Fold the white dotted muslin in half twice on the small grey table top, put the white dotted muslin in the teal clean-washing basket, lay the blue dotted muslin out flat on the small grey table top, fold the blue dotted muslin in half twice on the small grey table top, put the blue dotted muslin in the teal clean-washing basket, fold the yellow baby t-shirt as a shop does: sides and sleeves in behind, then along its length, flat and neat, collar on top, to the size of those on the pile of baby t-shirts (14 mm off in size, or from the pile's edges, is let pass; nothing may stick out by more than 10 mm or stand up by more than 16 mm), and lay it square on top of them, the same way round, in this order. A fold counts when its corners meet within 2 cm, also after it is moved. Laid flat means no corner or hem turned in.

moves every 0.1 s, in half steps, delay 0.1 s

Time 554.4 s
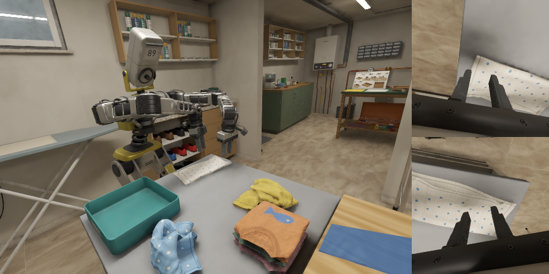C518 R492596487513599492548501588035e448524430 L521600476491599510427500432033e518537542

R533510519498536500500 L498506496500510500500
R535510518496536500500 L498506496500512500500
R533514519496538500500 L498506496500512500500
R533516521498536498497 L498506496500510500500
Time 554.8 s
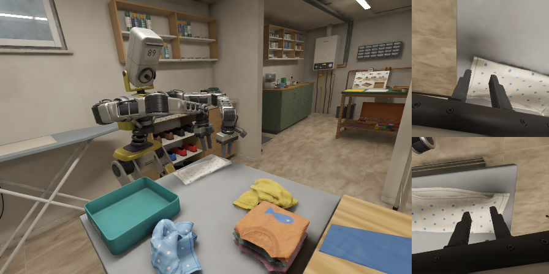C518 R498598490510599487568503574035e453526440 L520602475492599511422500437033e517537540

R535520522498534498500 L500508496500508502500
R535526522498530498500 L500514496500508502500
R525534521498516500500 L500522498
R517536515 L500526500
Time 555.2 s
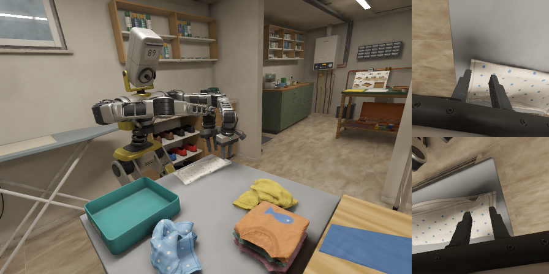C518 R505604495507598484581504558032e456531450 L520605475491599511419500441033e517539539

R508524508500500498500 L500518500
hold
hold
hold
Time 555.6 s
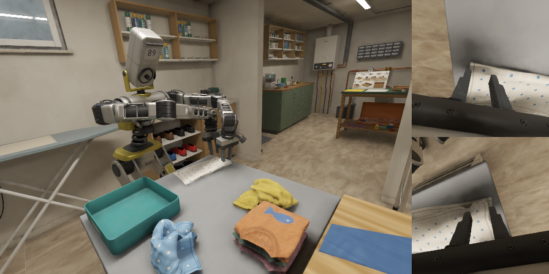C518 R506607496508598484581503558032e456534452 L520607475492599511419500441033e517540539

R502502500 L500504502e500496500
R502508498 L498508502e500498502
R502512498 L498512502
R504516496 L498514502
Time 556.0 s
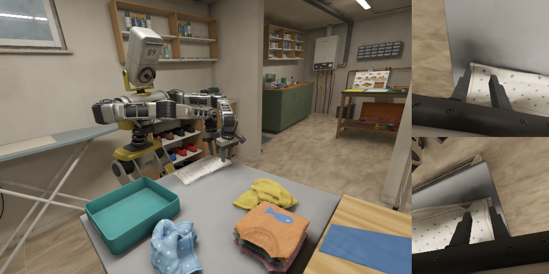C518 R506608496508598484581503558032e456534452 L520608475492599511419500441033e517540539

R504516496 L498516502
R502518498 L498518502
R502518500 L500518500
R500516500 L500516500500500500497
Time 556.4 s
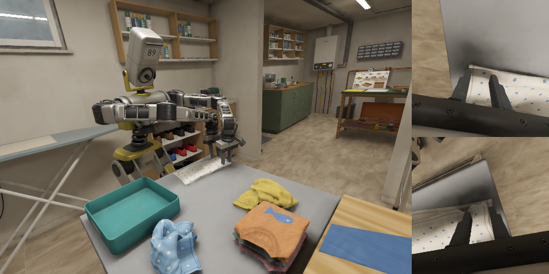C518 R507612495508598484581503558032e456537453 L520612475491599511419500441033e517542539

R500514500 L500514500500500500509
R500510500500500500491 L500512500500500500490
R498506500 L498508498
R496504498500500502497
